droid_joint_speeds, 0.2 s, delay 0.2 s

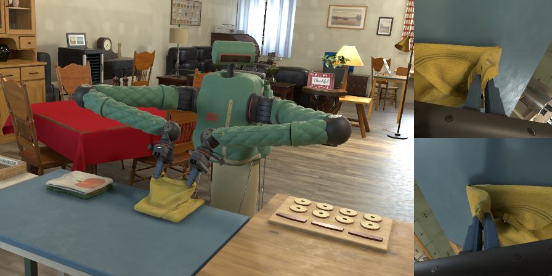R joints 95 37 -102 128 49 -78 7, 687 -28 117, 60 8 -80, -80 0 -60, 5. L joints 98 49 -106 132 49 -72 1, 684 125 116, 60 -9 -80, 80 0 60, 8. Torso joints 592. Base. Camera 2171 891 746, -87 -41 -25, -44 90 6

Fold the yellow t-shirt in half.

[-0.13, -0.03, -0.11, 0.12, -0.38, -0.12, 0.18, 1.00, -0.18, 0.02, -0.08, 0.13, -0.45, -0.08, 0.18, 0.93, 0.000, 0.000, 0.000, 0.00]
